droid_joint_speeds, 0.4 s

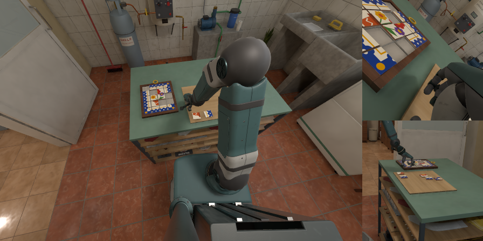R joints -13 25 131 -15 -2, 517 121 47, 3 -1 -100, 97 25 3, 27, tips 15 18 109, 16 76 110, 6 43 73. Torso joints 608. Base. Camera 7 172 723, 50 -1 -87, -2 -100 0

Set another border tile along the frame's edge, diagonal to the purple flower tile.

[0.40, -0.12, 0.30, -0.20, -0.46, 0.65, 0.000, 0.000, 0.000, 0.000, 0.000, 0.000, 0.000, 0.000, 0.000, 0.000, 0.000, 0.000, 0.000]
